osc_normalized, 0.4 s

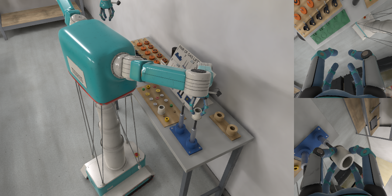R 253 -514 275, -45 -37 -81, -89 17 42, 43, tips 0 -28 123, 28 0 123, 0 28 123, -29 0 123. L 306 403 438, 0 0 -100, 0 -100 0, 40, tips 0 27 123, 26 0 123, 0 -26 123, -27 0 123. Base. Camera -445 -1003 1120, 45 58 -67, 79 -62 -1

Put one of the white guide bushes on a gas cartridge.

[-0.002, -0.002, -0.452, -0.018, 0.004, 0.001, 0.55, 0.000, 0.000, 0.000, 0.000, 0.000, 0.000, 0.000, 0.006, 0.000, 0.000, 0.000, -0.006, 0.000, 0.000, 0.000, 0.000, 0.000, 0.000, 0.37, 0.000, 0.000, 0.000, 0.000, 0.000, 0.000, 0.000, 0.000, 0.000, 0.000, 0.000, 0.000, 0.000, 0.000, 0.000]
